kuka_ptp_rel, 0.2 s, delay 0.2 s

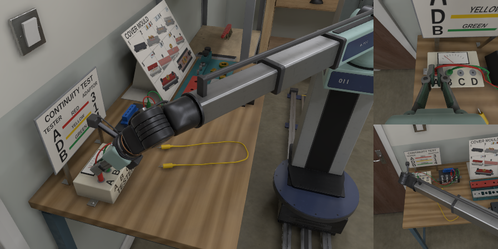R joints 35 90 239 231 -39 -66 -118, 812 -693 104, 0 -70 -71, -100 -2 2, 5. Torso joints 627. Base. Camera 1261 -314 661, -75 -24 -61, -30 95 -1

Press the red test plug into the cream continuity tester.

PTP_REL {A1 0.02, A2 -0.64, A3 1.1, A4 1.1, A5 -0.14, A6 0.43, A7 0.36}
GRIP(0.0)
